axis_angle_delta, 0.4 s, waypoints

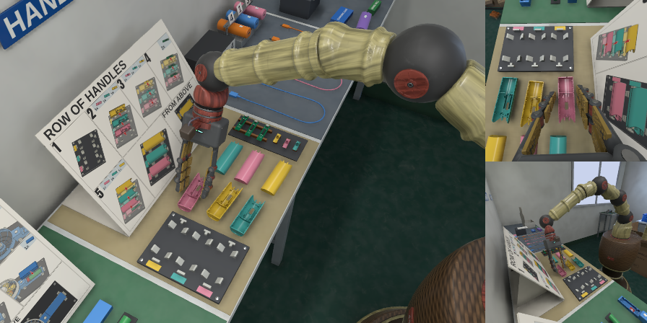R 752 -142 36, 10 43 -90, 98 -21 1, 46. Camera 536 403 864, 11 -61 -79, -98 -21 2

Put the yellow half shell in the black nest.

position: 0.0 0.0 -0.4; rotation: -0.61 -0.20 -0.76 0.6; gripper: 3.3
